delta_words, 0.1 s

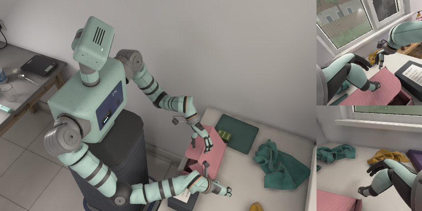R 245 1147 544, 29 77 56, 81 12 -58, 45, tips 13 11 104, 18 69 105, 3 68 105. L 153 1036 664, -6 91 -41, -81 20 55, 45, tips 12 -10 104, 18 -68 105, 3 -68 105. Base. Camera 1251, -2 75 66, 100 3 0

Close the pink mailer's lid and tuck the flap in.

R right 5 down 4 near 1 tipaway 2 cw 2 tipleft 2 open 1t500500500i500500500m500500500 L left 7 down 2 near 13 tipaway 0 open 1t500500500i500500500m500500500 B500500500
